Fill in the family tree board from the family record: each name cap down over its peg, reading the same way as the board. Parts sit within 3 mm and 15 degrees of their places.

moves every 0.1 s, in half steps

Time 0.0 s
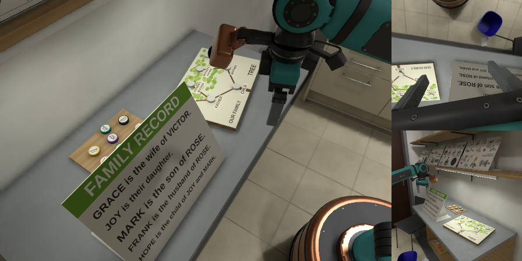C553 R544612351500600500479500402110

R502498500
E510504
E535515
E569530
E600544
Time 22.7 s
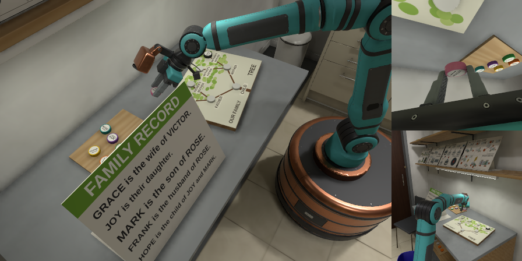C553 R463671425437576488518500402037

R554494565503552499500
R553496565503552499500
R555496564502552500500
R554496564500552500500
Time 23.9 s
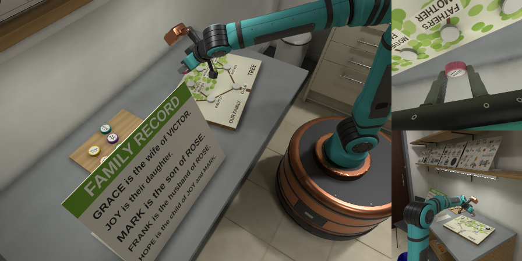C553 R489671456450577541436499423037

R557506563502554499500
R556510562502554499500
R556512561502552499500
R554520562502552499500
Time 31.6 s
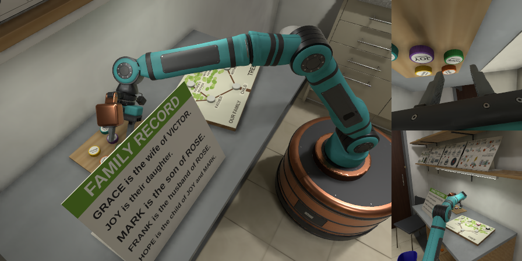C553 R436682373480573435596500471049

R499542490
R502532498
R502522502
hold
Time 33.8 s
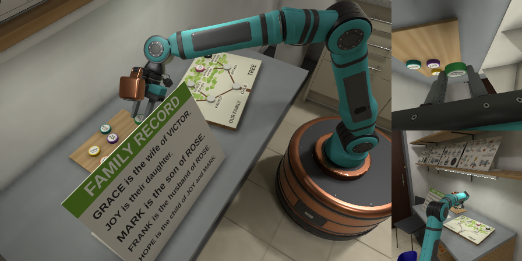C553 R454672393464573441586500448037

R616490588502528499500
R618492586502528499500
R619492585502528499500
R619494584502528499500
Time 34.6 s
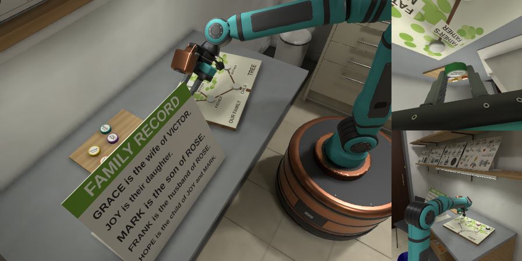C553 R492670420448573455565500424037

R623504577500528500500
R625506574500528500500
R626506573501528499500
R627510570501528499500
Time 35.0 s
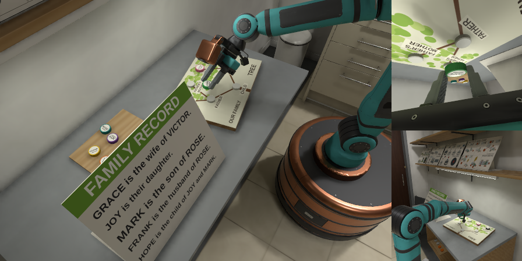C553 R512671433442573464553500415037

R629516566501528499500
R621522555501528498500
R604526541501528498500
R579528526501526498500
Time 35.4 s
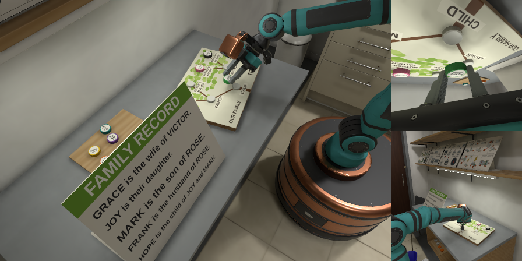C553 R531675442437573473539500408037

R552526512503524499500
R530518504502520501500
hold
hold
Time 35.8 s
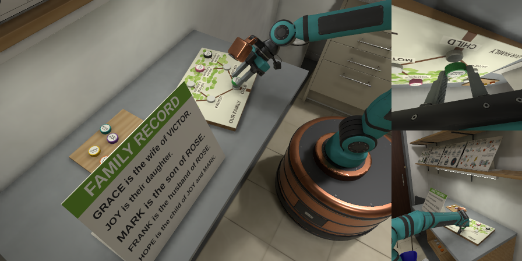C553 R538678444434573481527500404037

hold
hold
R501508498
R501516498
R499522497
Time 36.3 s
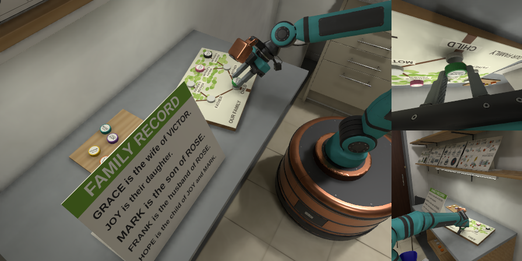C553 R538680444434573482527500404037

R501520498
R501518498
R502516501
R502514501
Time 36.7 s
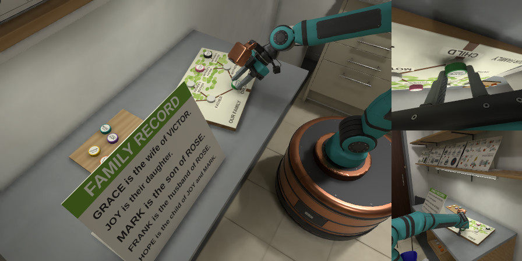C553 R538683444434573482527500404037

R500514500
hold
hold
R502502501
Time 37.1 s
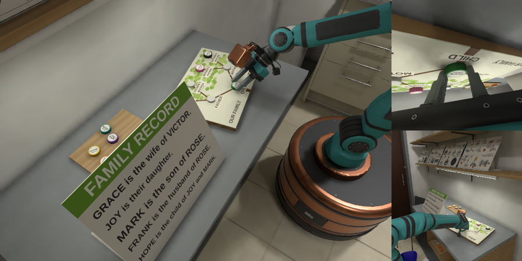C553 R538685444434573482527500404037

hold
hold
R502502501501500498510
R502502501501500498508
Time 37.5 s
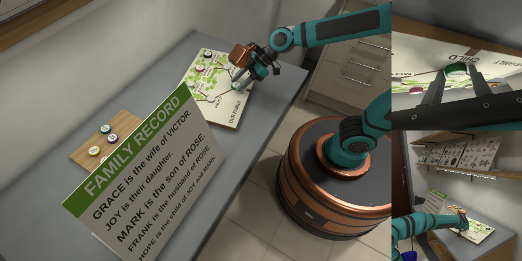C553 R538685444434573482527500404047

hold
hold
R503494499
R503478499
R499460497499498502500
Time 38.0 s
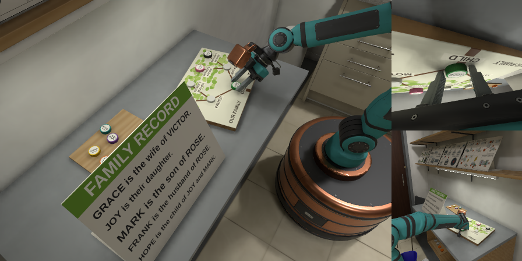C553 R538685444434573482527500404045

R485444490499492502500
R465438481500484500500
R435444464501478498500
R409454450501474498500
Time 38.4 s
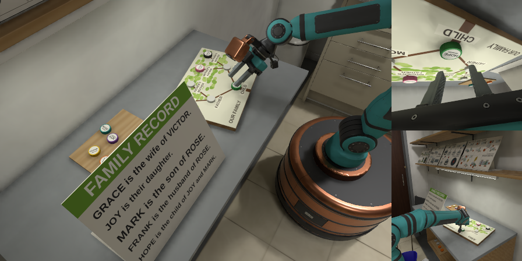C553 R533676441436573478533500406045

R389466440501472498500
R380474436500472500500
R378482434498472499500
R377486434500474500500
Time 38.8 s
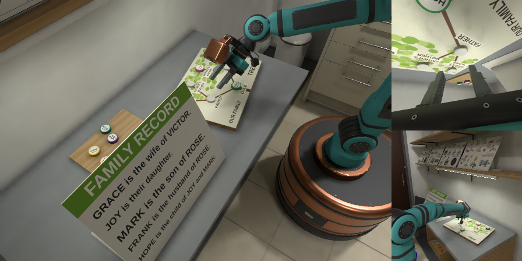C553 R514671432441574469547500412045

R377490433500474500500
R378490434500474500500
R379492434500472500500
R377494434500472500500
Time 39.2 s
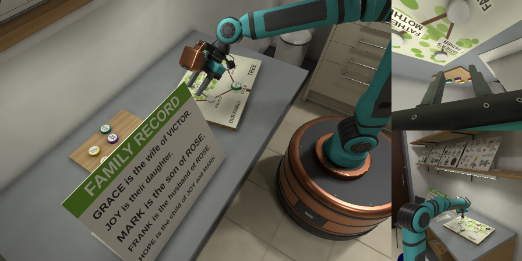C553 R494670421447575461560500420045

R377496435500472500500
R376498436500474500500
R377498435500474500500
R377500438500474500500
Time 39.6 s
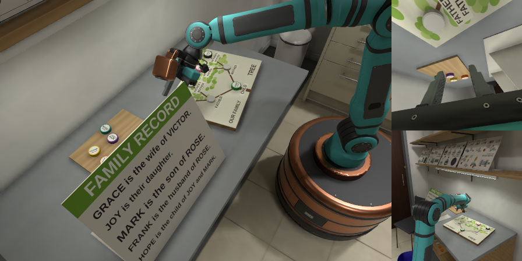C553 R474670411454576454571500430045

R379502436500472500500
R378504437500472500500
R378506436500474500500
R378508435500474500500
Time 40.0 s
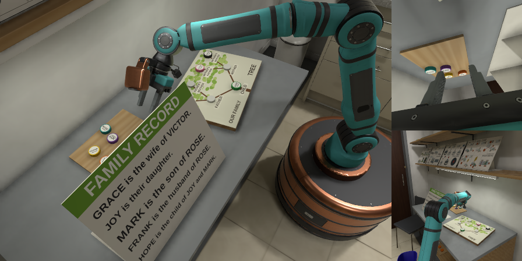C553 R454671400462576448581500442045

R378514435500474500500
R383520437498474501500
R400526442498474501500
R422530450500474500500
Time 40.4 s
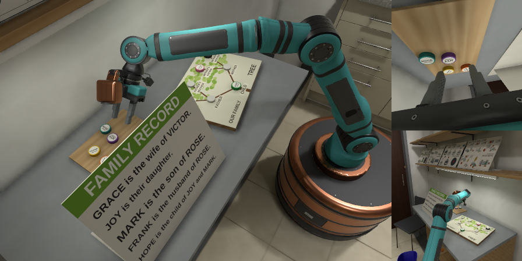C553 R435674390471577443589500454045

R450528464500474500500
R472524475500478500500
R488514486500484500500
hold
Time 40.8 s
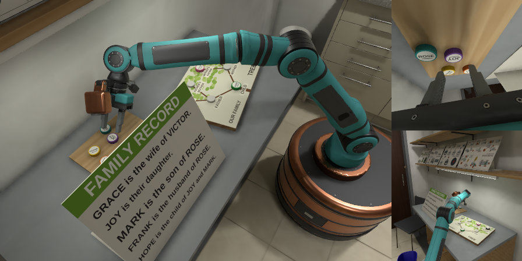C553 R428679385478577440594500466045

hold
hold
hold
R499514492
R495530485
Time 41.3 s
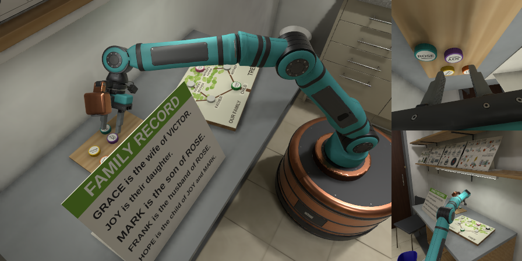C553 R428679385479577440594500467045

R495542483
R498542488
R501530496
R502522500
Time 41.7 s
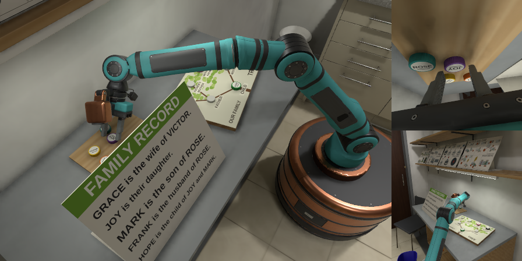C553 R427686382479577440595500467045

R502512502
hold
hold
hold
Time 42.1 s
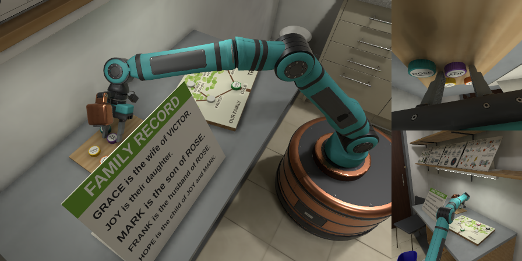C553 R427688383479577440594500467045

R502496500498500500460
R502498500498500500460
R502498500500500500461
hold
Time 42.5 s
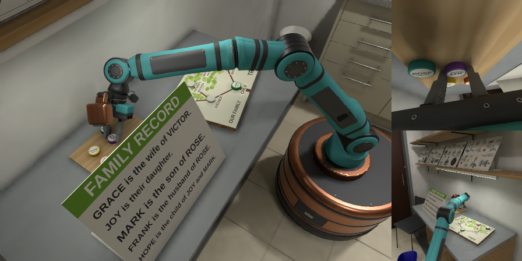C553 R427688383479577439594500467037

R502494500
R502482500
R504464501500502500500
R514444512500512500500
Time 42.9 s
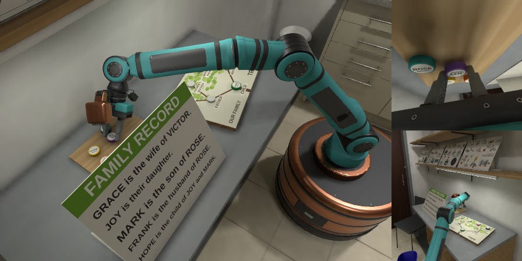C553 R427685383479577440594499467037

R529434523500522500500
R554434547500532502500
R579442568500536502500
R596456584501536502500
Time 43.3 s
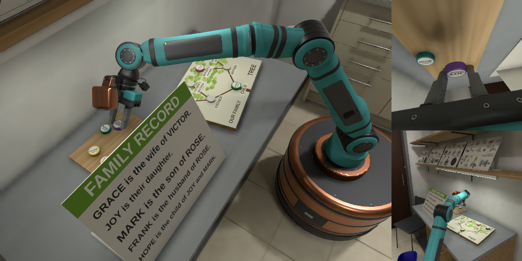C553 R435675390469577444587500451037

R606466591500536500500
R607478593500536500500
R608484594502536499500
R609486595502538499500
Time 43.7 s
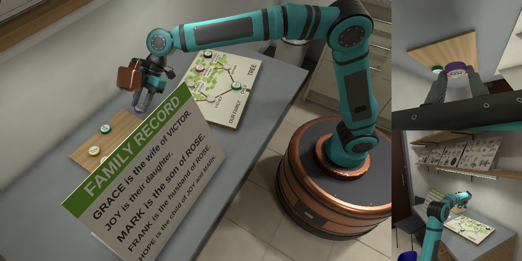C553 R452672405458576451576500435037

R609488594502538499500
R610490593502538499500
R611492595502536499500
R610494594502536499500
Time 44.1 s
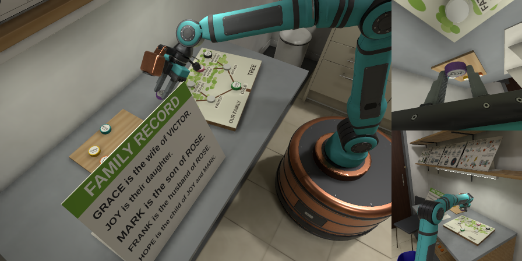C553 R470671421449576461561499420037

R610496595503536500500
R609498595503536500500
R609498594501538501500
R609500594500538500500
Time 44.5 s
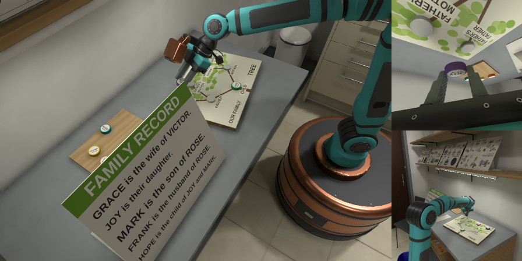C553 R487671436442576472543500410037

R610500593501538498500
R611502594501536498500
R610502594503536499500
R611504595503536499500
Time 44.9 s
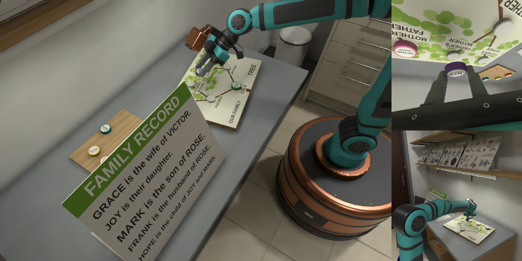C553 R505671451437576484524500403037

R609506594503538499500
R609512595501538498500
R606516593500538500500
R594522582500536500500
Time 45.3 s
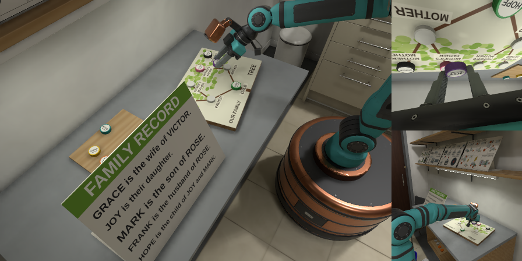C553 R522673466435576497503499400037

R577526566502536498500
R551528545502532498500
R531524526502528498500
R513516513
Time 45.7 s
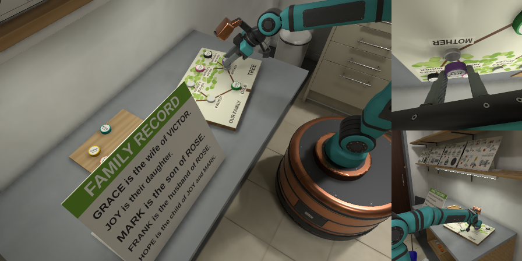C553 R530678474436577509486500401037

hold
hold
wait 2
R502506498500502500500
R504514498
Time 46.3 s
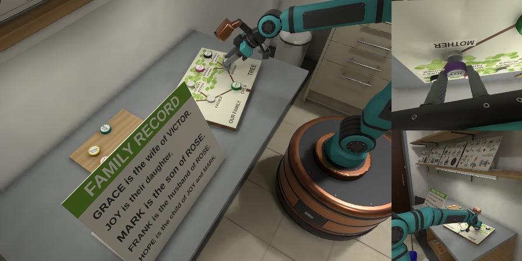C553 R531679474437577511483500401037

R504520498
R504520498
R502518500
R502514500
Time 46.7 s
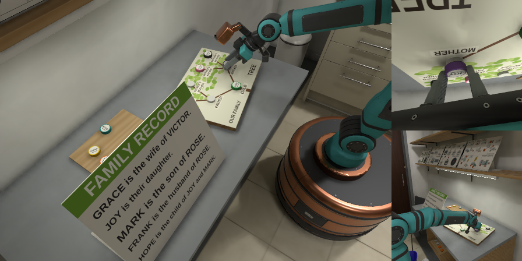C553 R531682474437577511483500402037

R502514500
R502512500
hold
hold
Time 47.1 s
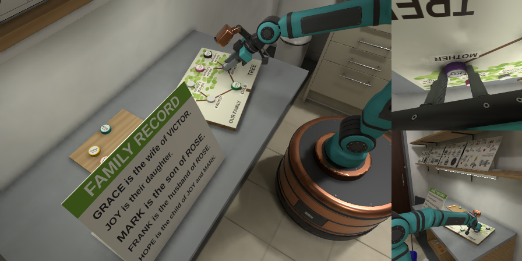C553 R531685474437577511483500402037

hold
R502502500500500500512
hold
hold
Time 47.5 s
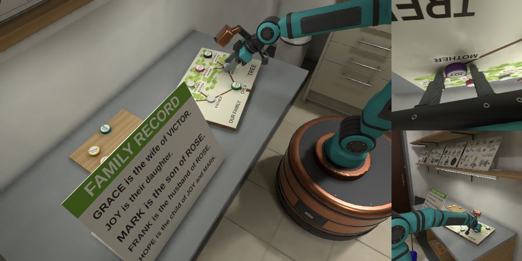C553 R531685474437577511483500402049

hold
R502486498
R502470500
R494452494500498500500
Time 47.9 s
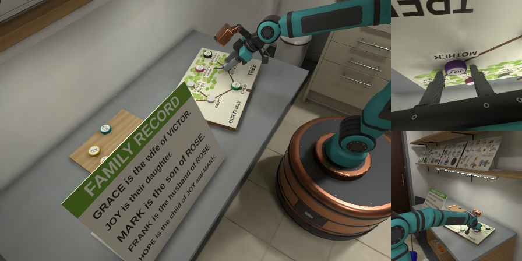C553 R531683474437577511483500402049

R478440482500492498500
R454440465500488496500
R426450446500484494500
R405460431500484494500
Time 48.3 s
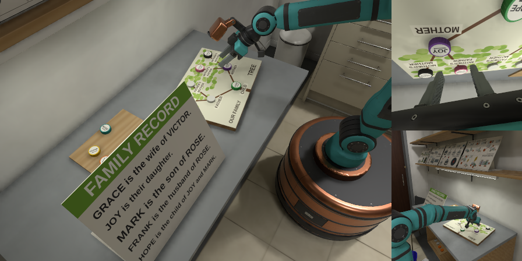C553 R523674469438578507489500401049

R393470422500484496500
R388478420498484496500
R390484417498482496500
R389488417498482496500
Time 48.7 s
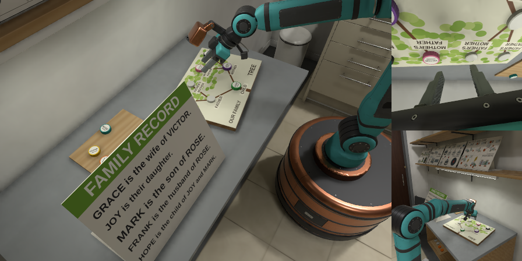C553 R505671456440580501498500400049

R389490416498482496500
R387492417501484496500
R388494418501484496500
R387494418501482496500
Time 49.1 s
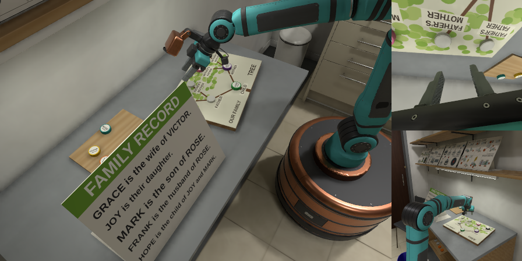C553 R486670443443582497507501400049

R388496418498482498500
R388496417499482498500
R387498417499484496500
R389498416499484496500
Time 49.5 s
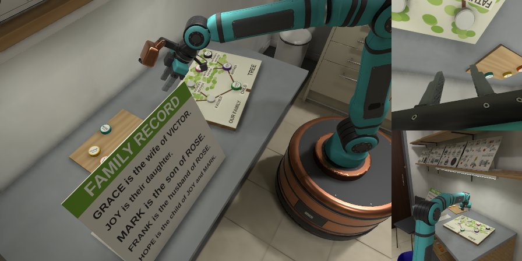C553 R468670429446584491517500401049

R387500417501484496500
R388502417501482496500
R389504419501482496500
R390506418500482496500
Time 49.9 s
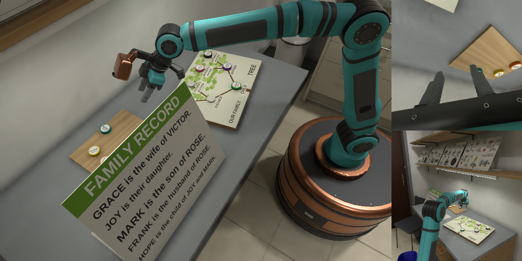C553 R449671416449585487526501404049

R389508418499484497500
R389512419499484497500
R390518419502484496500
R398524426502484496500
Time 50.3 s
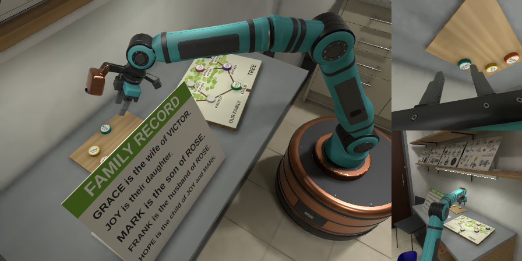C553 R431673403453587483535500406049

R413528438502484496500
R434528453502482496500
R458524472502482497500
R477518484501486498500
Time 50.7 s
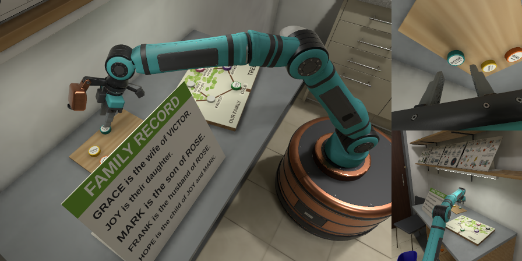C553 R420678395457588480544501410049

hold
hold
hold
hold
R493514496
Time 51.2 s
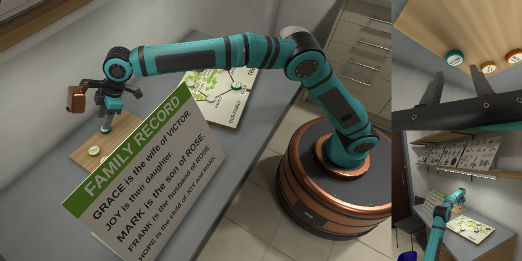C553 R419679395458588479546500411049

R487530491498500499500
R487542491
R492540494
R500530500
